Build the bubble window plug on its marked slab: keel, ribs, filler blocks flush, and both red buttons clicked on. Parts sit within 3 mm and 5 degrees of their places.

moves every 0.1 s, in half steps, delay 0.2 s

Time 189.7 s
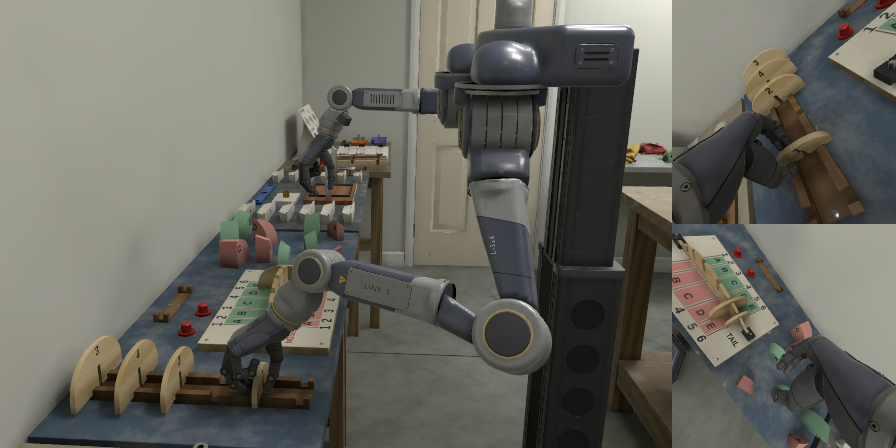C516 R490588645525597506407526475027t515526625i523568626m507568626r490540566l479539560e578534651 L466634475500600499600500492025t515473624i524433625m506433625r490460566l479461560e558591431

Lt500495500i500505500m500505500
hold
Lt500495500i500506500m500505500
Lt500496500i500506500m500505500
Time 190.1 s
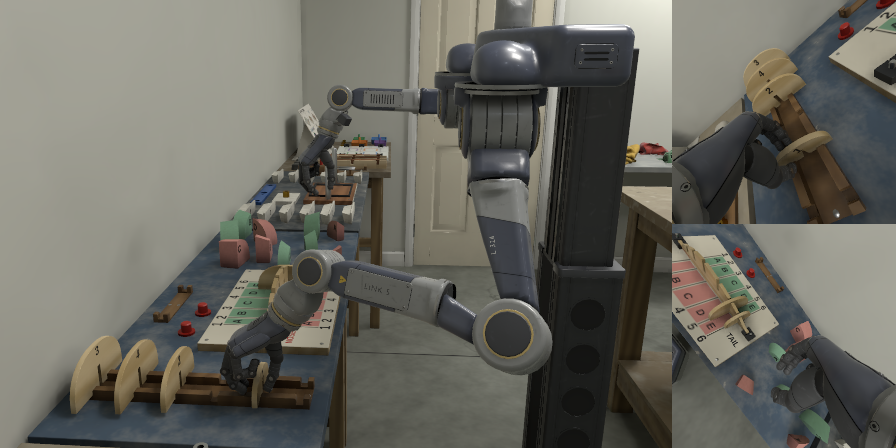C516 R490588645525597506407526475027t515526625i523568626m507568626r490540566l479539560e578534651 L466634475500600499600499492021t515471624i524435626m506435625r490460566l479461560e558591431

Lt500496500i500506500m500505500
Lt500496500i500506500m500505500
Lt500496500i500506500m500505500
Lt500499500i500506500m500505500
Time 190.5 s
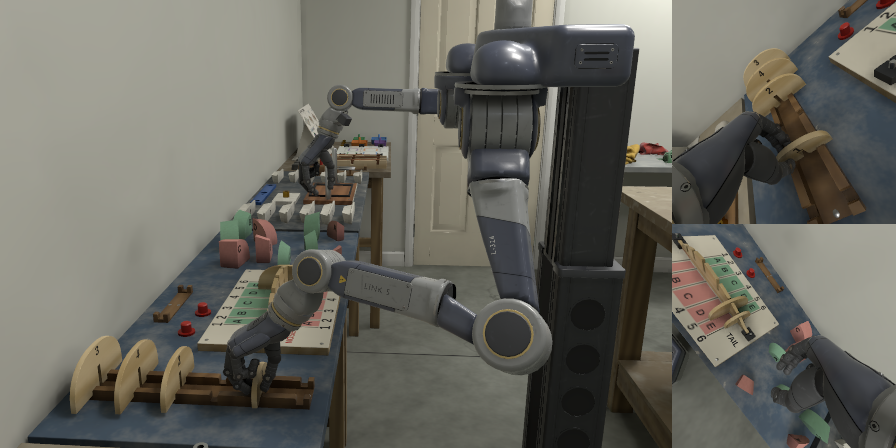C516 R490588645525597506407526475027t515526625i523568626m507568626r490540566l479539560e578534651 L466634475500600499600499492009t515466624i524442626m506441625r490460566l479461560e558591431

Li500502499m500501499
Lt501493498i499503498m500501499r500500499l500500499
Lt501487496i499504498m500502498r500500497l500500497
Lt501486496i498506498m499504498l501500497
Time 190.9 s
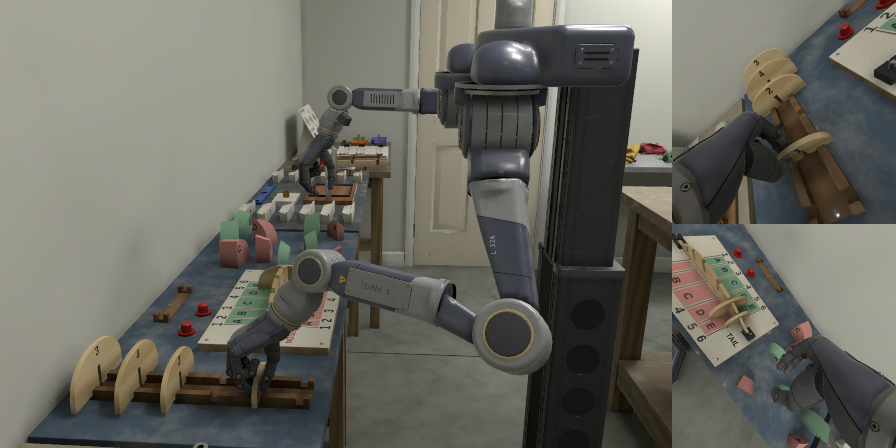C516 R490588645525597506407526475027t515526625i523568626m507568626r490540566l479539560e578534651 L466634475500600499600500492007t515467625i524446626m506445625r490460566l479461560e558591431

L502494498t501488496m499505498r500500497
L502486498i498507497m499506497r500500497l501499498
L502472500502502500500l501499498
L501456504r500500497l500500498
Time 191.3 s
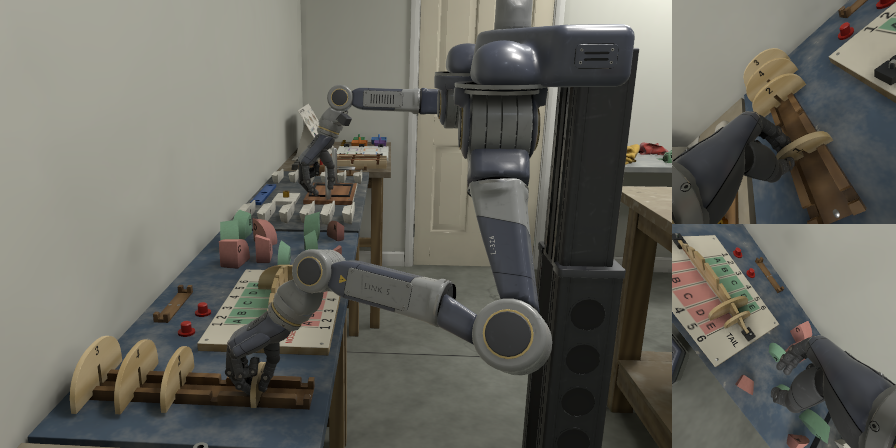C516 R490588645525597506407526475027t515526625i523568626m507568626r490540566l479539560e578534651 L466633475501600499600499492005t515464624i524445626m506444625r490460563l479461557e558591430

L501456518500512500500m500505498l500500498
L498466541500528500500r500499497l500500498
L494478566500546500500
L491486586500560500500r500499498l500499498e424468478
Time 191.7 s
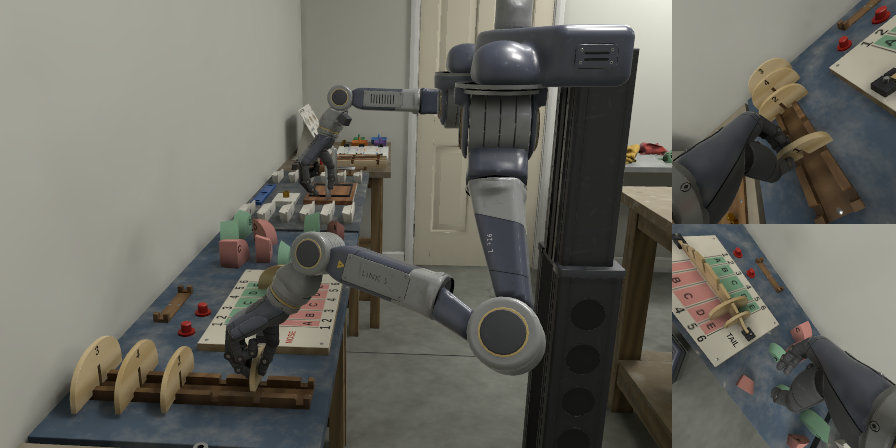C516 R490588645525597507407526475027t515526625i523568626m507568626r490540566l479539560e578534651 L466625478501600500599499485004t515464624i524445625m506444625r490460560l479460554e553589428

L491490597500568500500e408462484
L490490601502570500500r500499498e402460495
L490490603502570500500e398458510
L492490601502570502500e397456526
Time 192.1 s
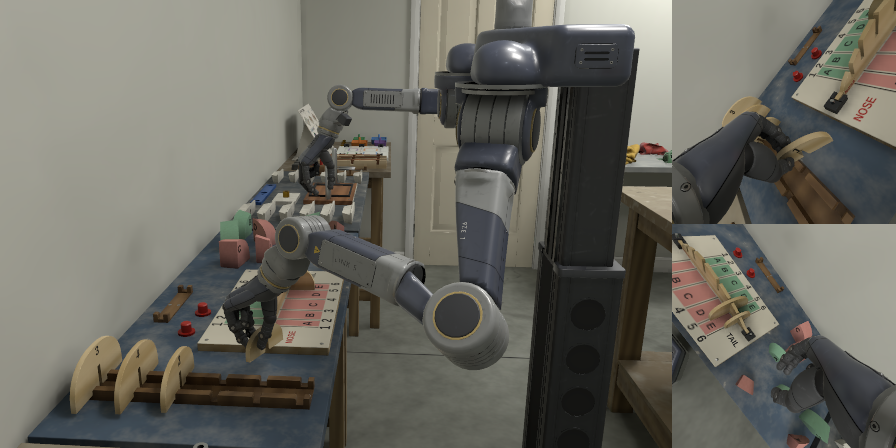C516 R490588645525597507407526475027t515526625i523568626m507568626r490540566l479539560e578534651 L464622500501600499578498437004t515464624i524445625m506444625r490458557l478459552e533581425

L492490601502570502500
L490490601502570500500
L489490599502568500500
L491492595502566502500
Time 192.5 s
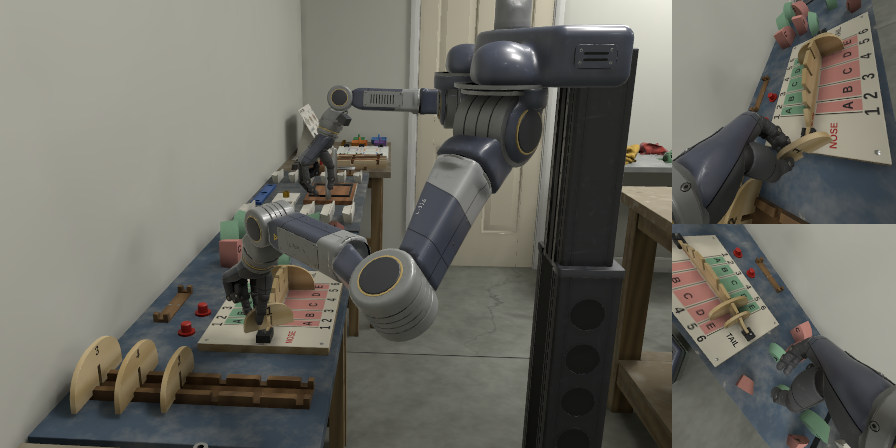C516 R490588645525597507407526475027t515526625i523568626m507568626r490540566l479539560e578534651 L461620520501600499541499409004t515464624i524445625m506444625r490458556l478459552e511572434

L494492578502554502500
L498494551502536500500
L500496524502520500500
L501498508
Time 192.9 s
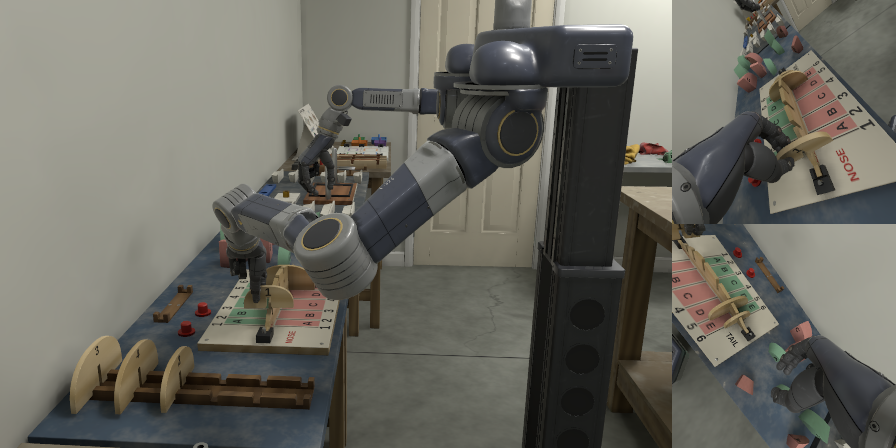C516 R490588645525597506407526475027t515526625i523568626m507568626r490540566l479539560e579534651 L459618540500600499498499400004t515464624i524445625m506444625r490458556l478459552e498567451

L500498500502502502500
hold
hold
hold
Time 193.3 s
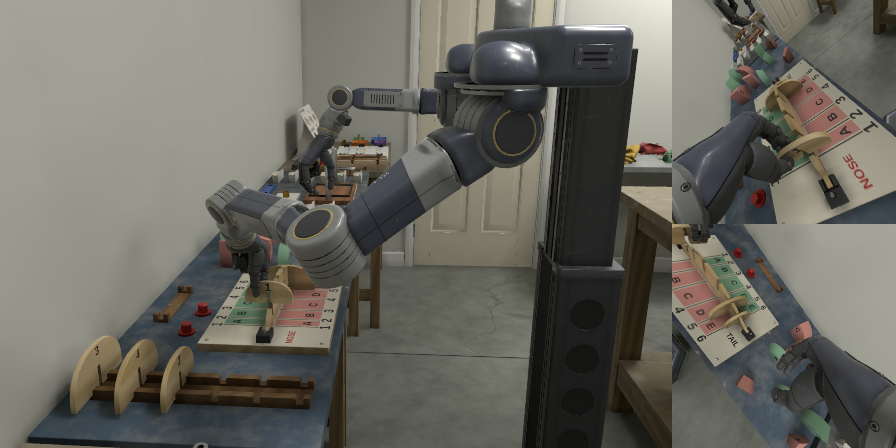C516 R490588645525597507407526475027t515526625i523568626m507568626r490540566l479539560e579534651 L459618542500600500492500400004t515464624i524445625m506444625r490458556l478459552e498567453

L504502497500498502500
L506506497502494502500e503500493
L506512497502494502500
L504518499502496502500
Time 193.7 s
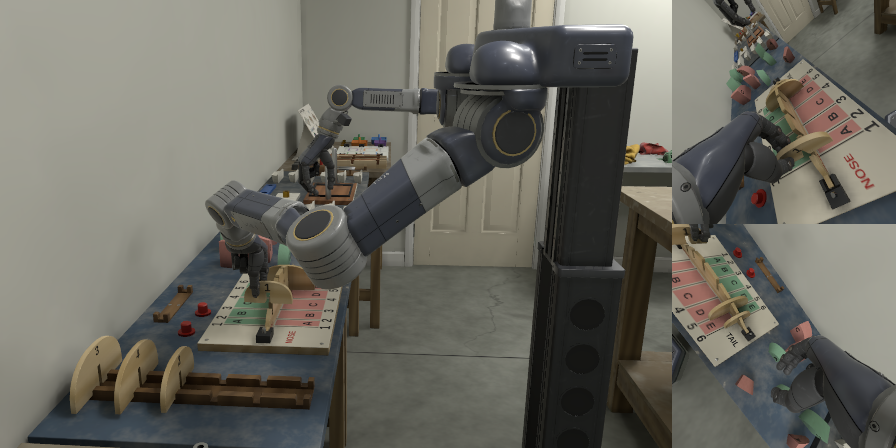C516 R490588645525597506407526475027t515526625i523568626m507568626r490540566l479539560e579534651 L459619542500600501494501400004t515464624i524445625m506444625r490458556l478459552e498567452

L504528499
L502534498
L504534497
L502530498
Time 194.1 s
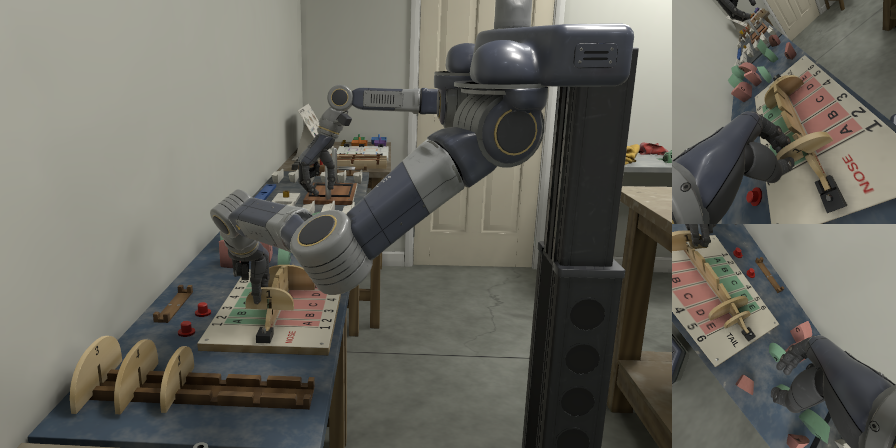C516 R490588645525597506407526475027t515526625i523568626m507568626r490540566l479539560e579534651 L459624542499600502495502400004t515464624i524445625m506444625r490458556l478459552e500570452

L502524498
L502518498
L502510498
L502506498
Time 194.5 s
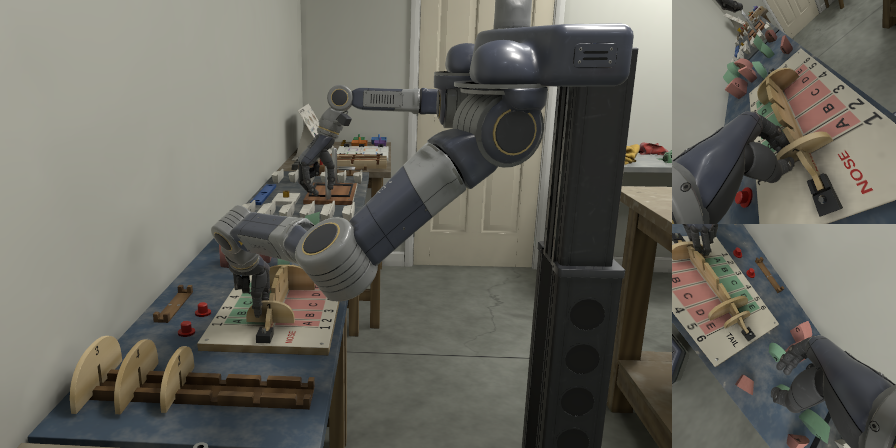C516 R490588645525597506407526475027t515526625i523568626m507568626r490540566l479539560e579534651 L459630542499600502495502400004t515464624i524445625m506444625r490458556l478459552e501572453

hold
hold
L502498498t501491497i499505498m500504498r500499500l500499499
Lt500497499i500502499m500501499l500499500
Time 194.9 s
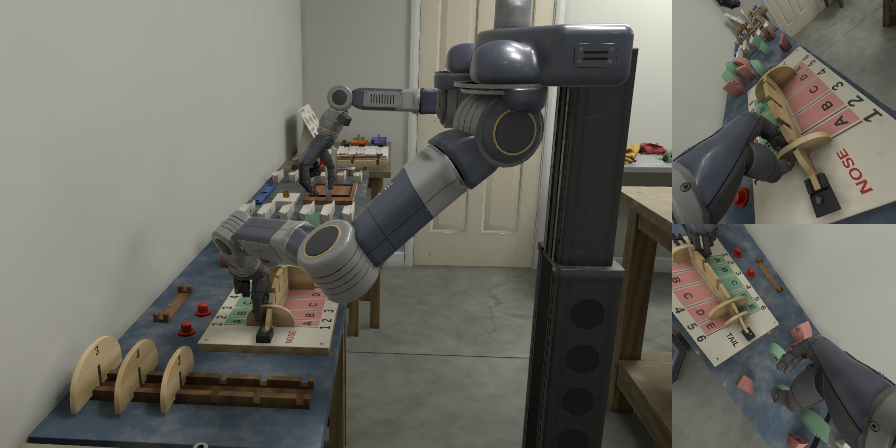C516 R490588645525597506407526475027t515526625i523568626m507568626r490540566l479539560e579534651 L459632542499600502495502400004t515464624i524445625m506444625r490458556l478459552e502573454

Lt500501500i500499500m500499500r500501500l500500501
Lt500502500i500498500m500498500r500501500l500501501
Lt500503500i500497500m500497500l500501500
L502496498t500504500i500496500m500496500
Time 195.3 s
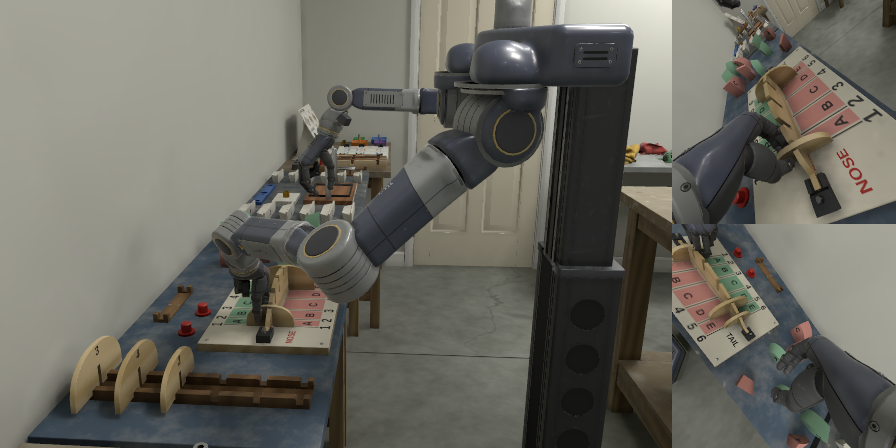C516 R490588645525597506407526475027t515526625i523568626m507568626r490540566l479539560e579534651 L459632542499600502495502400007t515466624i524444625m506443625r490458556l478459552e502573454

L502492498t500508500i500490500m500491500r500500503l500500502
L502482498t500506500r500501504l501502503
L501466494500496500500r500501508l501501505e492484487
L498450486500492500500t501501500
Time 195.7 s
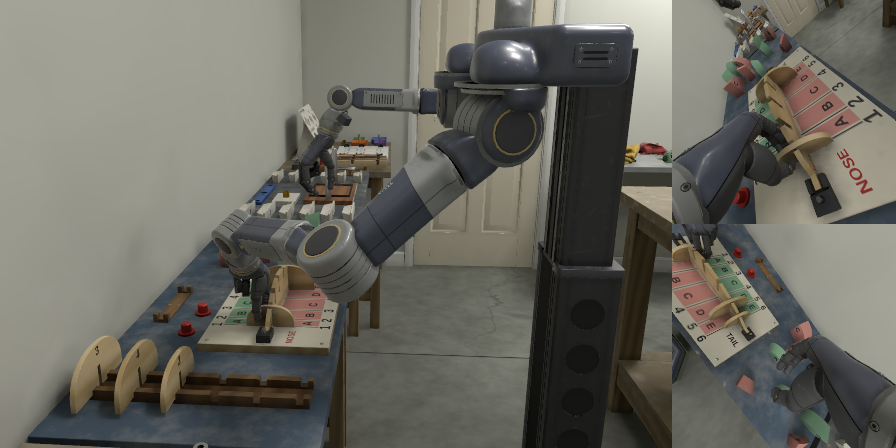C516 R490588645525597506407526475027t515526625i523568626m507568626r490540566l479539560e579534651 L459631542499600502495502400020t514472624i524437625m506436625r491459558l478459553e501572453

L489444467500478500500l500500503
L477446445500462500500r499500502
L467464422500448500500l500500502
L461484407500438500500r500500501e534500436
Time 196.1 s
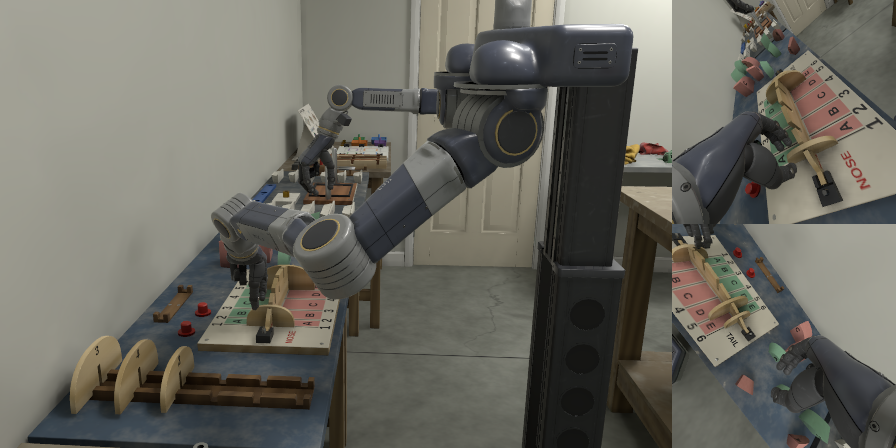C516 R490588645525597506407526475027t515526625i523568626m507568626r490540566l479539560e579534651 L456619535498600501512501401026t515474624i524433625m506433625r490460565l478461558e502569445

L460496401500434498500e539502441
L458500401500432498500l501500501
L458502401500432498500
L456502402500432500500
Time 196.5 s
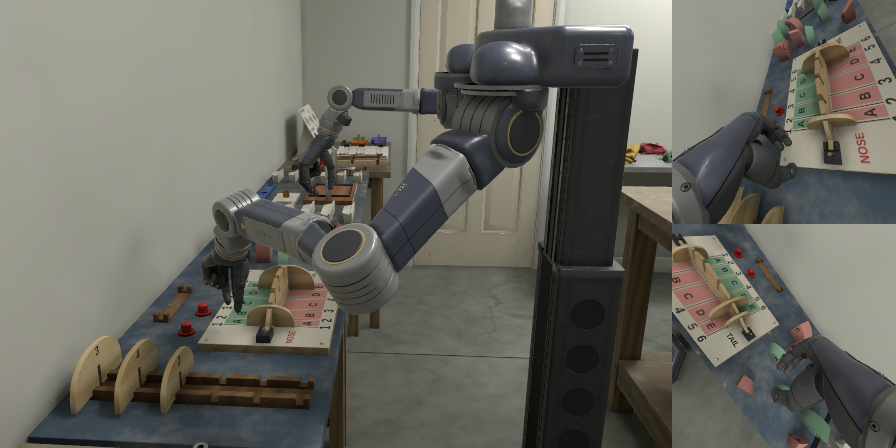C516 R490588645525597506407526475027t515526625i523568626m507568626r490540566l479539560e579534651 L447617514499600500558501418026t515474624i524433625m506433625r490460566l478460559e511570432

L456502402498432500500e527512481
L458502403498432498500e520508489
L461502407500434498500e514508496
L464502415500440500500e508508501
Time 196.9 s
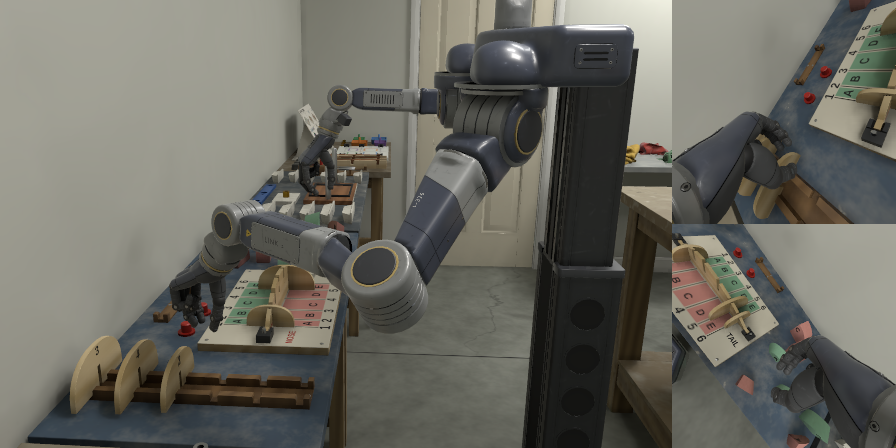C516 R490588645525597506407526475027t515526625i523568626m507568626r490540566l479539560e579534651 L438618496499600500587500452026t515474624i524433625m506433625r490460566l479461559e518573428

L474502437500458500500
L484500462500474500500
L495500481
L499498494498496500500
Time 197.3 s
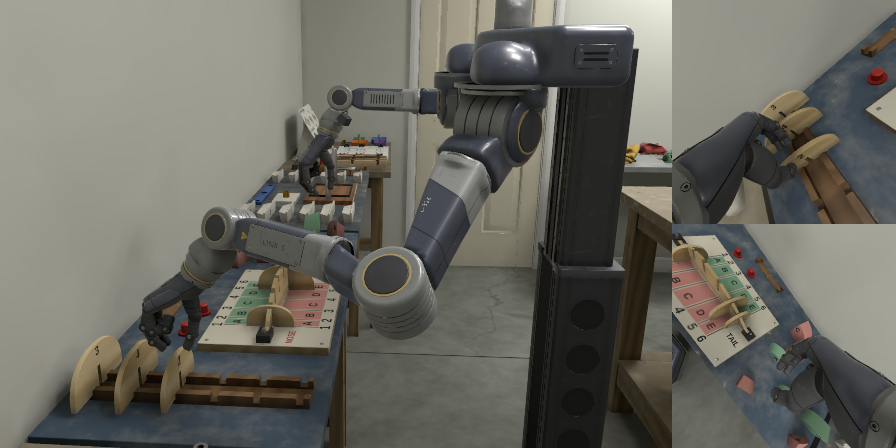C516 R490588645525597506407526475027t515526625i523568626m507568626r490540566l479539560e579534651 L431618480500600500599500488026t515474624i524433625m506433625r490460566l479461559e519574428

hold
L502498500
hold
hold
